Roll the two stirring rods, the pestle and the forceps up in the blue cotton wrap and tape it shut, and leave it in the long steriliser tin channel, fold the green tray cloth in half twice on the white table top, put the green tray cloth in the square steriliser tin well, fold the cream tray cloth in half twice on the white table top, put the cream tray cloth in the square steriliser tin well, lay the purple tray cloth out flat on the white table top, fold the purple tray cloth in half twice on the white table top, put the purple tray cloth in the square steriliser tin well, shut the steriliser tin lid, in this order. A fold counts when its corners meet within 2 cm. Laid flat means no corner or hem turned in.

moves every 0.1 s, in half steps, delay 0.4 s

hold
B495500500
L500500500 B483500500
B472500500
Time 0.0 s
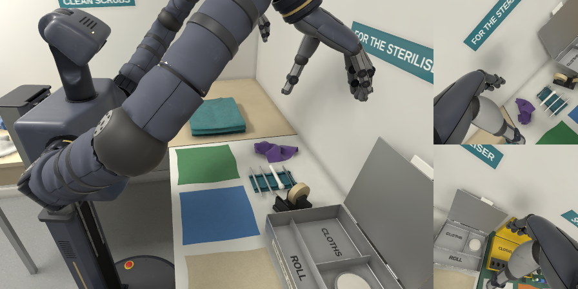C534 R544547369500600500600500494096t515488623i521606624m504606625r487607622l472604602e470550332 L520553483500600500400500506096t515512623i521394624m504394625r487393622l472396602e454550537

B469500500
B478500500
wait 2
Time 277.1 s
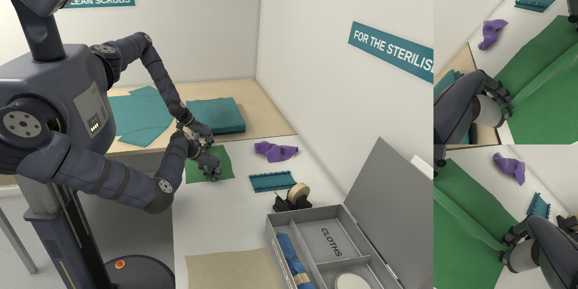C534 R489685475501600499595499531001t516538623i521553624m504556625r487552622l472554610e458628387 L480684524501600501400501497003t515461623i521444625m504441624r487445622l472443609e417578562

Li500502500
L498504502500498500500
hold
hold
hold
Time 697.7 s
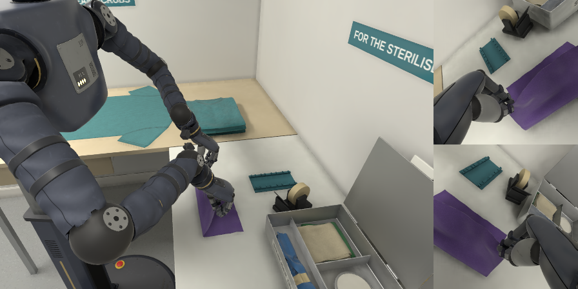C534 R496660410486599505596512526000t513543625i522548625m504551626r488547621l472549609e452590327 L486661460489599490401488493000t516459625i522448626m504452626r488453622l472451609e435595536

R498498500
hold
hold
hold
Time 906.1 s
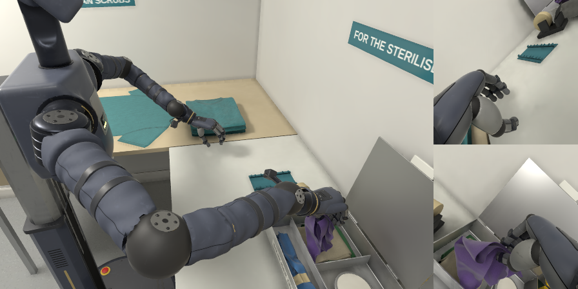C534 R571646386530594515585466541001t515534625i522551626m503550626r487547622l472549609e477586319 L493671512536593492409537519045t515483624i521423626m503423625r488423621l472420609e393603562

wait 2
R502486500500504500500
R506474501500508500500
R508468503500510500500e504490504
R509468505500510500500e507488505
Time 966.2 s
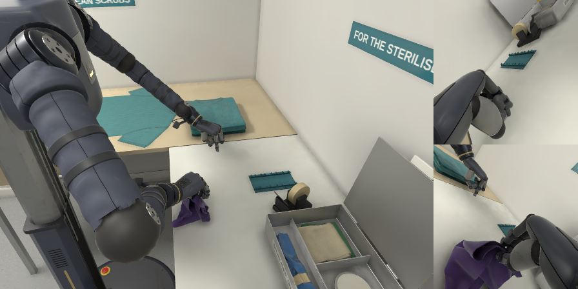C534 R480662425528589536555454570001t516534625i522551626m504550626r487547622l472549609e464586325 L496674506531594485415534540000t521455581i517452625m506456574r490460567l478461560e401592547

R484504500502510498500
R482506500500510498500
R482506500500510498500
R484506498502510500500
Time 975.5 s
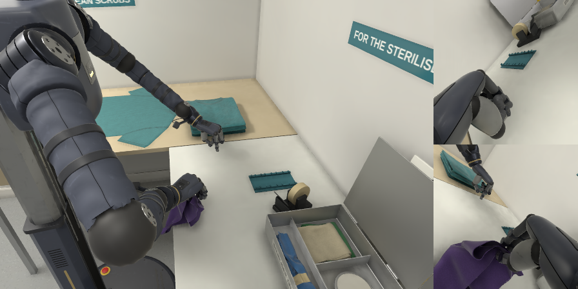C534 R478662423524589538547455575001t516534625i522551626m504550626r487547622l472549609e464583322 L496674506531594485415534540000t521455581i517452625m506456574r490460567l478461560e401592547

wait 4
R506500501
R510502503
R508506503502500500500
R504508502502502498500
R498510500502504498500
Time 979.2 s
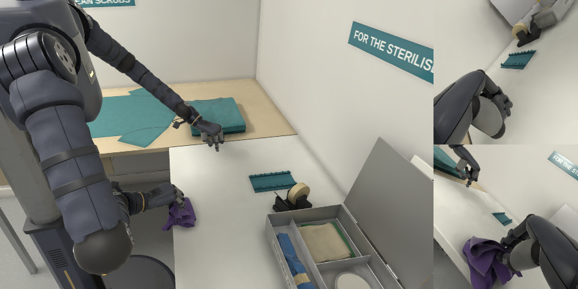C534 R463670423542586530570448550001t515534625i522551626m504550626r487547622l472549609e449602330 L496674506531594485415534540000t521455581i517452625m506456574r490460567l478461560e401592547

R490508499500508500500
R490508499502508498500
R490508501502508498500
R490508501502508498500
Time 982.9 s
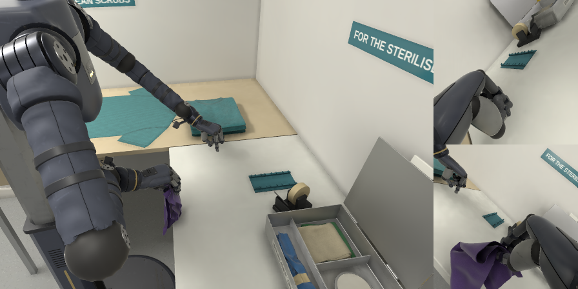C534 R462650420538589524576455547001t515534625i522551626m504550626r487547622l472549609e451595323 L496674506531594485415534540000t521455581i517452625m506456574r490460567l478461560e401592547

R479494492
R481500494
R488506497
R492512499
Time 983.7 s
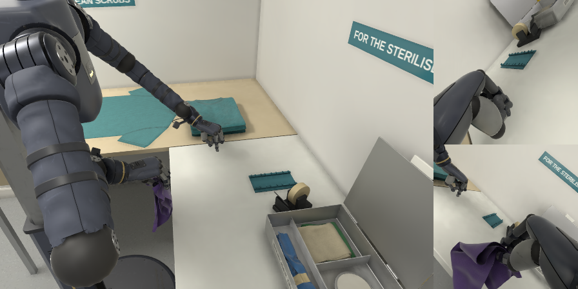C534 R455642417536590523577457548001t515534625i522551626m504550626r487547622l472549609e448593320 L496674506531594485415534540000t521455581i517452625m506456574r490460567l478461560e401592547

hold
hold
hold
R502512500
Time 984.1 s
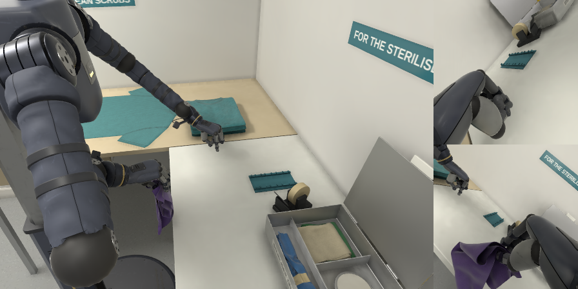C534 R455644417536590523577457548001t515534625i522551626m504550626r487547622l472549609e448593320 L496674506531594485415534540000t521455581i517452625m506456574r490460567l478461560e401592547

R502524500e507504507
R502528502
R502528502
R504530500
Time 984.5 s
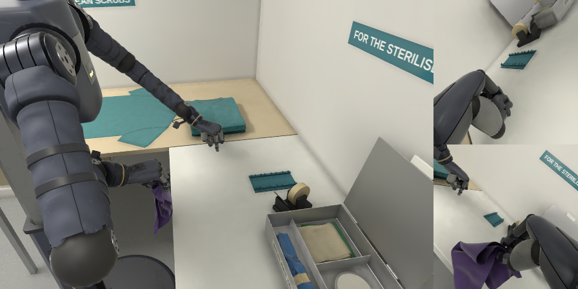C534 R455644417536590523577457548001t515534625i522551626m504550626r487547622l472549609e448593320 L496674506531594485415534540000t521455581i517452625m506456574r490460567l478461560e401592547

R506528501498498500500
R510522503498494500500
R514518503500492500500
R517516504500490500500
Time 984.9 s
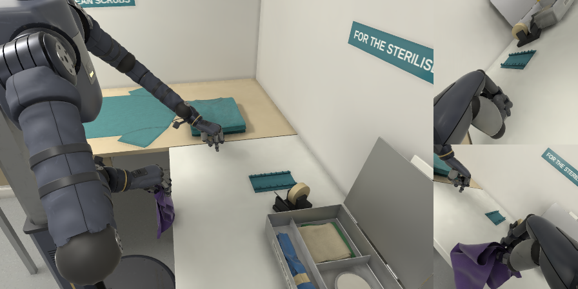C534 R455650417536590523577457548001t515534625i522551626m504550626r487547622l472549609e448595322 L496674506531594485415534540000t521455581i517452625m506456574r490460567l478461560e401592547

R517514504500490500500
R515512505500490500500
R510508503500492500500
R508504503500492500500
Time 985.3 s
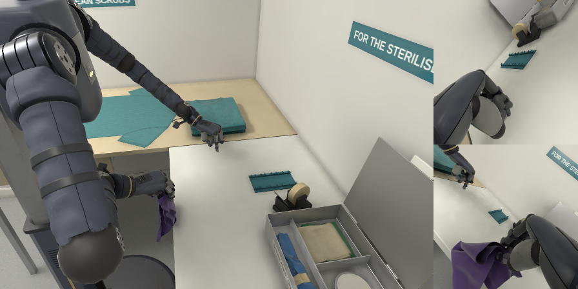C534 R457656417535591524575458551001t515534625i522551626m504550626r487547622l472549609e449595322 L496674506531594485415534540000t521455581i517452625m506456574r490460567l478461560e401592547

R508502503500490500500
R508500503500490500500
R508500501500492500500
R508500501500492500500
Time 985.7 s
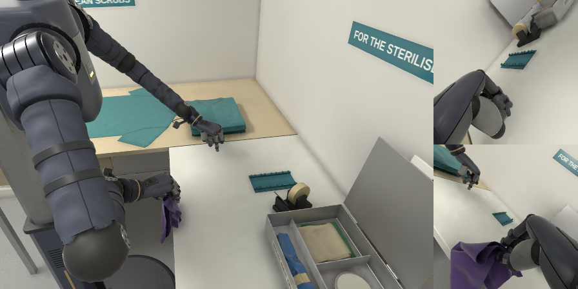C534 R461658419534591526571457556001t515534625i522551626m504550626r487547622l472549609e452593322 L496674506531594485415534540000t521455581i517452625m506456574r490460567l478461560e401592547

R506500503500492500500
R506500503500492500500
R508500503500492500500
R508500503502492502500
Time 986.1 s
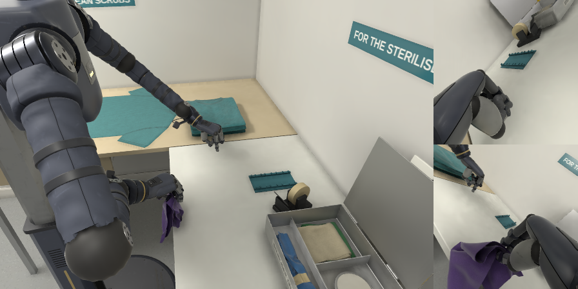C534 R462659419532591528567457561001t515534625i522551626m504550626r487547622l472549609e454591321 L496674506531594485415534540000t521455581i517452625m506456574r490460567l478461560e401592547

R508500501502492502500e514488499
R508500501500490500500
R506500503500490500500
R506500503500492500500
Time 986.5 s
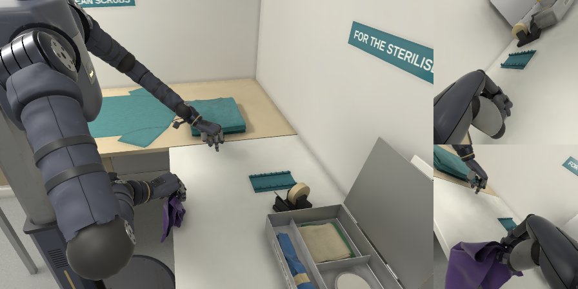C534 R464659420530591530563458565001t515534625i522551626m504550626r487547622l472549609e455589320 L496674506531594485415534540000t521455581i517452625m506456574r490460567l478461560e401592547

R508500503500492500500
R508500501500492500500
R508500501500492500500
R508500503500492500500
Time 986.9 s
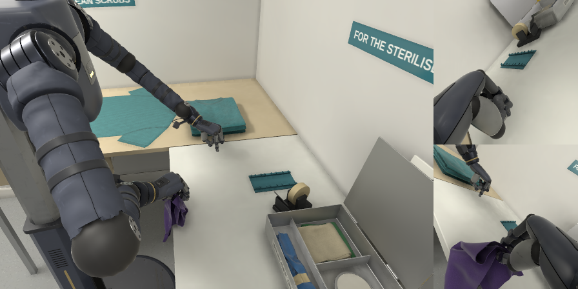C534 R466659421527591533559457569001t516534625i522551626m504550626r487547622l472549609e458586320 L496674506531594485415534540000t521455581i517452625m506456574r490460567l478461560e401592547

R508500503500492500500
R508500503500492500500
R510502501500492500500
R510502501500492500500
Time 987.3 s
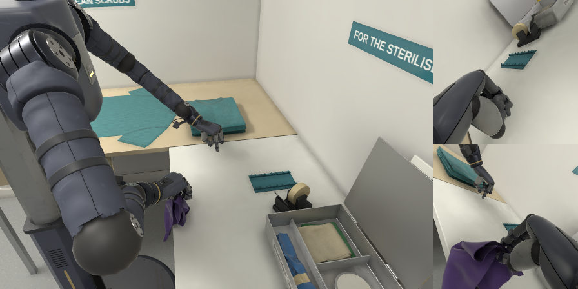C534 R467659421525591534554457572001t516534625i522551626m504550626r487547622l472549609e459585319 L496674506531594485415534540000t521455581i517452625m506456574r490460567l478461560e401592547

R512502503500492500500
R512502503502492500500
R512502503502492498500
R512502503500492498500
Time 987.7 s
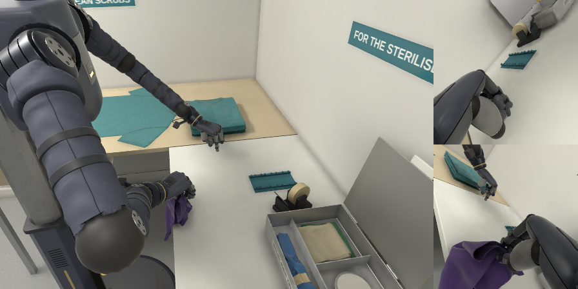C534 R469659422523591536550457576001t516534625i522551626m504550626r487547622l472549609e460583319 L496674506531594485415534540000t521455581i517452625m506456574r490460567l478461560e401592547

R512502503500492500500
R512502503500492500500
R512502503502492500500
R512502503502492500500
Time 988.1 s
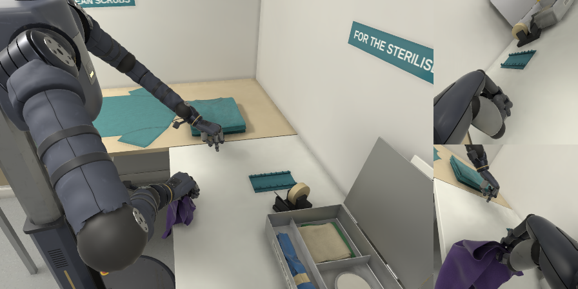C534 R472660422522590538545457578001t516534625i522551626m504550626r487547622l472549609e461582319 L496674506531594485415534540000t521455581i517452625m506456574r490460567l478461560e401592547

R510506501502494500500
R506510499502498498500
R500512498504502498500
R498512496504504500500
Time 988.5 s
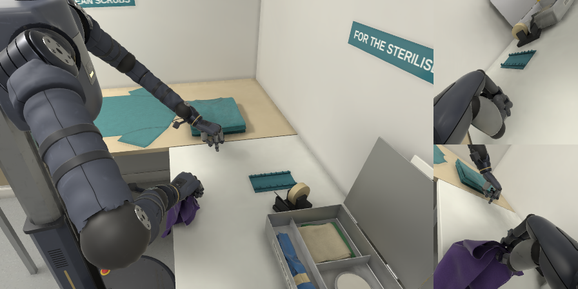C534 R475660423519590539539456581001t516534625i522551626m504550626r487547622l472549609e462581319 L496674506531594485415534540000t521455581i517452625m506456574r490460567l478461560e401592547

R498512496504504500500
hold
hold
hold
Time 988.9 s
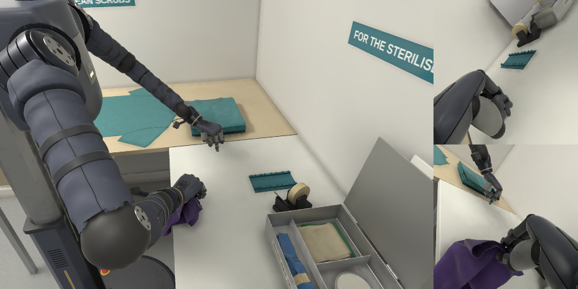C534 R476662423520589541537454581001t516534625i522551626m504550626r487547622l472549609e462582320 L496674506531594485415534540000t521455581i517452625m506456574r490460567l478461560e401592547

hold
hold
R494500497500504498500
R487500495500508498500e498502500
R485500495500508500500
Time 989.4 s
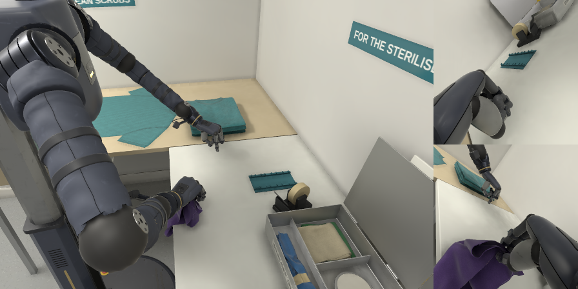C534 R476664423520588543539453579001t516534625i522551626m504550626r487547622l472549609e461584320 L496674506531594485415534540000t521455581i517452625m506456574r490460567l478461560e401592547

R486500497500508500500
R483500496500508500500
R483500496502508500500
R483500496502508500500
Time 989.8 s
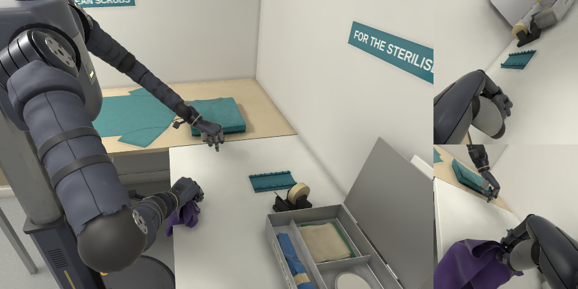C534 R474664422523588542541453578001t516534625i522551626m504550626r487547622l472549609e461584320 L496674506531594485415534540000t521455581i517452625m506456574r490460567l478461560e401592547

R483498496500508500500
R485498495500508500500
R486500497502510498500
R486504497502510498500
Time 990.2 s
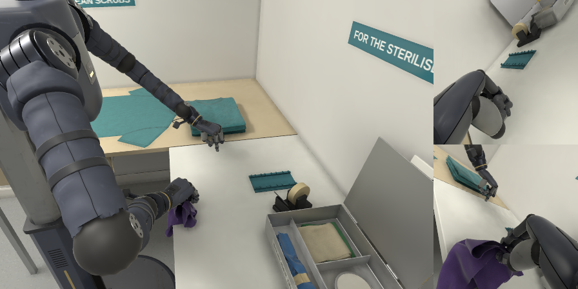C534 R471664421525588541546452575001t516534625i522551626m504550626r487547622l472549609e459585320 L496674506531594485415534540000t521455581i517452625m506456574r490460567l478461560e401592547

R486504497500508500500
R488504497500508500500
R488504499502508500500
R488506497502508500500
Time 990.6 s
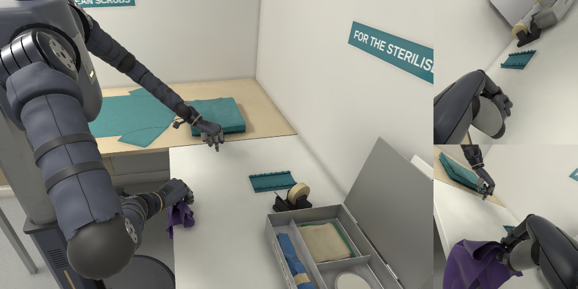C534 R468664420529587540551451571001t516534625i522551626m504550626r487547622l472549609e456587319 L496674506531594485415534540000t521455581i517452625m506456574r490460567l478461560e401592547

R490508497500508498500
R490508499500508498500
R490506499500508500500
R488506497500508500500
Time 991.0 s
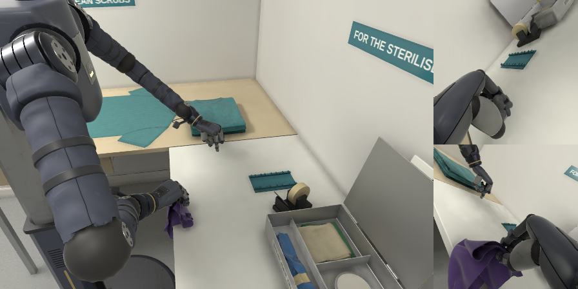C534 R465665420531587539555450567001t516534625i522551626m504550626r487547622l472549609e454590320 L496674506531594485415534540000t521455581i517452625m506456574r490460567l478461560e401592547

R488506499502506500500
R488506499502506498500
R488506499500508498500
R490506497500508500500
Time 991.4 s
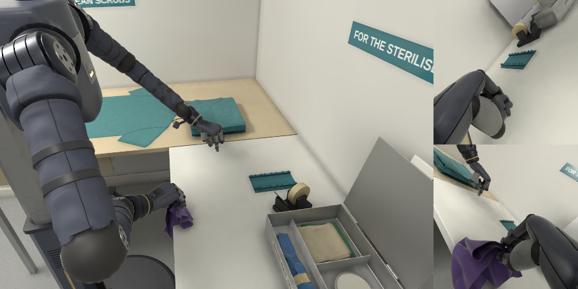C534 R463666419534587536559450564001t516534625i522551626m504550626r487547622l472549609e452592321 L496674506531594485415534540000t521455581i517452625m506456574r490460567l478461560e401592547

R490506497502508500500
R488506499502508500500
R490506499500506500500
R494504499500504500500
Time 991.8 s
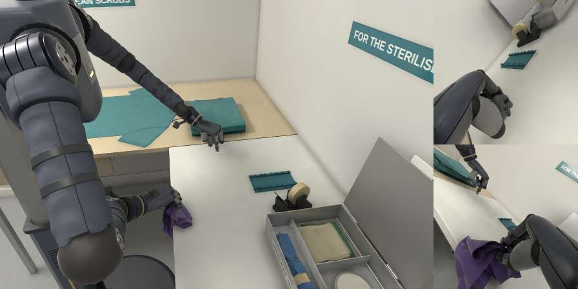C534 R460667419537586535562449560001t515534625i522551626m504550626r487547622l472549609e449595322 L496674506531594485415534540000t521455581i517452625m506456574r490460567l478461560e401592547

hold
hold
hold
R506496503500502500500e509500505
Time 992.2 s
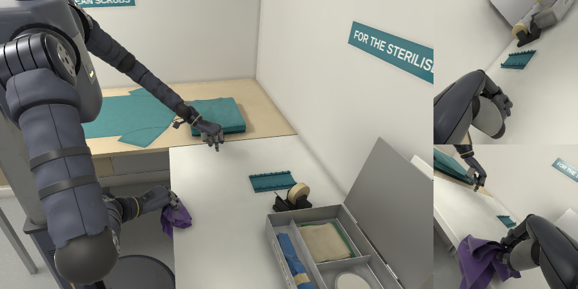C534 R458669418539586534565449556001t515534625i522551626m504550626r487547622l472549609e447597323 L496674506531594485415534540000t521455581i517452625m506456574r490460567l478461560e401592547

R511492505498506500500
R513492505498508502500
R513492505498508502500
R513492505498506500500
R513492505498508500500
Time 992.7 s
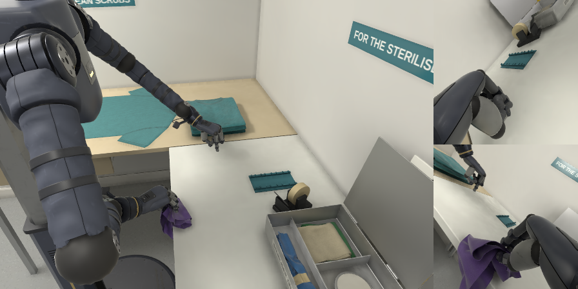C534 R459669419539586534565448555001t515534625i522551626m504550626r487547622l472549609e447598324 L496674506531594485415534540000t521455581i517452625m506456574r490460567l478461560e401592547

R513492505498508502500
R513492505500506502500
R513492505500506502500
R513494505498508502500
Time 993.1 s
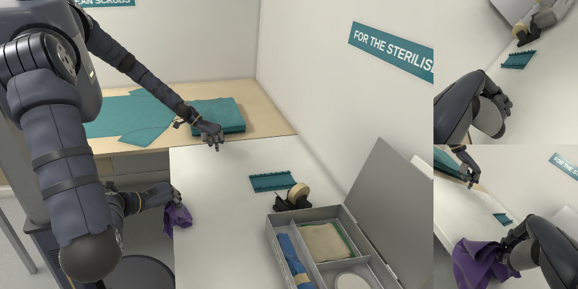C534 R461667420540587530569450553001t515534625i522551626m504550626r487547622l472549609e447598325 L496674506531594485415534540000t521455581i517452625m506456574r490460567l478461560e401592547

R511496505498508500500
R508498503500506500500
R510498503500506500500
R512498503500506502500
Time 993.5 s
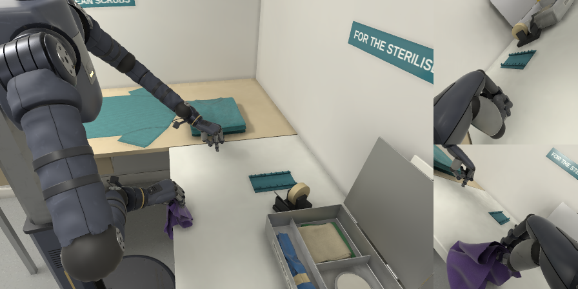C534 R464665421540587528572451549001t515534625i522551626m504550626r487547622l472549609e448599326 L496674506531594485415534540000t521455581i517452625m506456574r490460567l478461560e401592547

R510498503500506502500
R510498503498506500500
R510498503498506500500
R510498503500506502500
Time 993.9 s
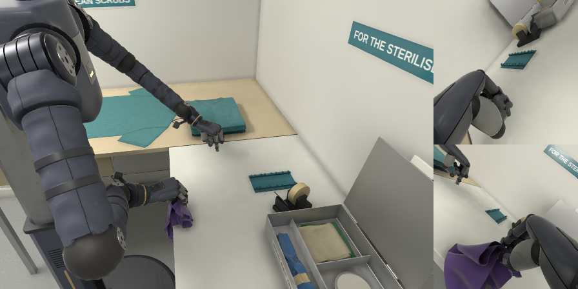C534 R467665421541588525575452545001t515534625i522551626m504550626r487547622l472549609e447600327 L496674506531594485415534540000t521455581i517452625m506456574r490460567l478461560e401592547

R510496503500506502500
R510498503498506500500
R510498503498506500500
R508498503500506502500
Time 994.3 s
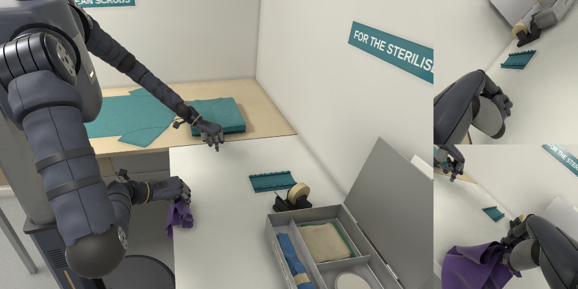C534 R469664422541588522578453542001t515534625i522551626m504550626r487547622l472549609e448601328 L496674506531594485415534540000t521455581i517452625m506456574r490460567l478461560e401592547

hold
hold
R500500500
hold
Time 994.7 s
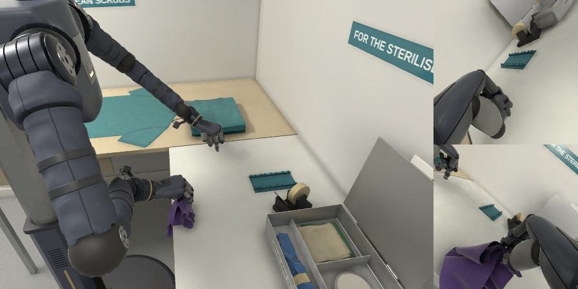C534 R472664422541589520580454539001t515534625i522551626m504550626r487547622l472549609e448602330 L496674506531594485415534540000t521455581i517452625m506456574r490460567l478461560e401592547

hold
R496504500500502498500
R492508499
R488510499502502498500
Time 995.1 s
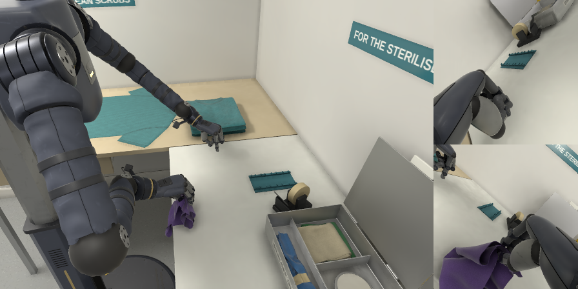C534 R472664423541589520581455538001t515534625i522551626m504550626r487547622l472549609e448602330 L496674506531594485415534540000t521455581i517452625m506456574r490460567l478461560e401592547

R486512499502502496500e495508509
R484510498502502496500
R482508498502502498500
R478510498502502498500
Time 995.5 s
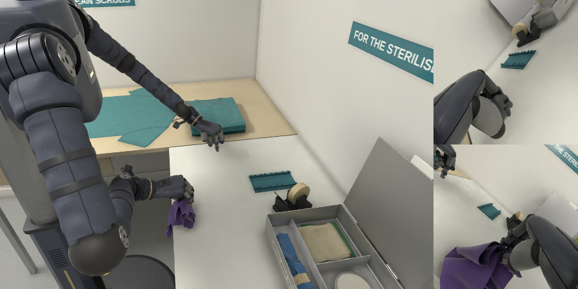C534 R471665423542589519581454537001t515534625i522551626m504550626r487547622l472549609e447603331 L496674506531594485415534540000t521455581i517452625m506456574r490460567l478461560e401592547

R478510498
R480510498500502498500
R482510498502504498500
R484510498502504498500
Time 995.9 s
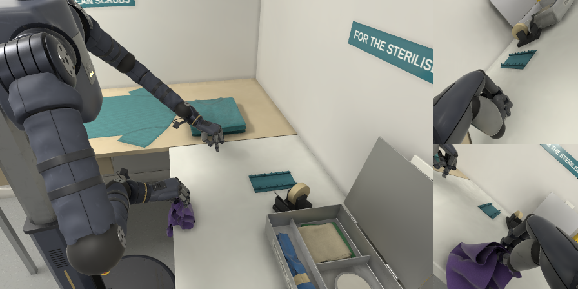C534 R468667422544587520580451535001t515534625i522551626m504550626r487547622l472549609e445605332 L496674506531594485415534540000t521455581i517452625m506456574r490460567l478461560e401592547

R484512498500502496500
R484512498500502496500
R484512500502502498500
R484512500502502498500
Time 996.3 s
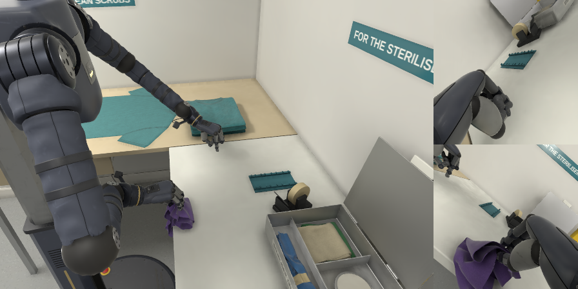C534 R463669422546586520580450533001t515534625i522551626m504550626r487547622l472549609e441607333 L496674506531594485415534540000t521455581i517452625m506456574r490460567l478461560e401592547

R486510497
R492506499500502500500
hold
R500500500
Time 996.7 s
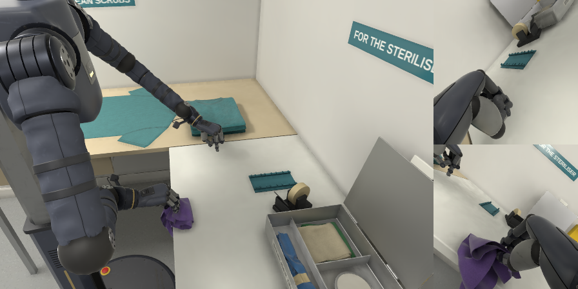C534 R460672422549585519579448531001t515534625i522551626m504550626r487547622l472549609e439609335 L496674506531594485415534540000t521455581i517452625m506456574r490460567l478461560e401592547

hold
hold
R498502500 L495498486500502500500
L487496471500504500500
